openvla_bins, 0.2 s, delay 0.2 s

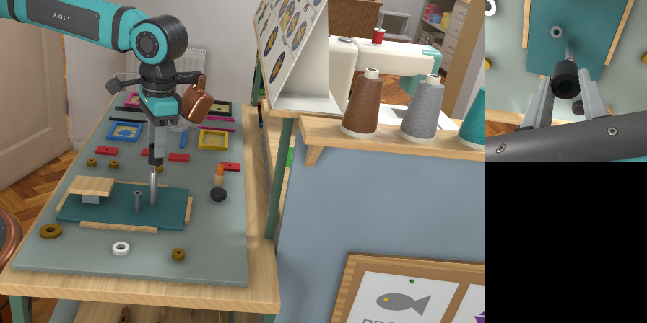R -179 -29 997, -11 88 46, -44 -46 77, 29. Camera 620, 11 -88 -46

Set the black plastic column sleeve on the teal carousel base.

128 128 128 128 128 128 0
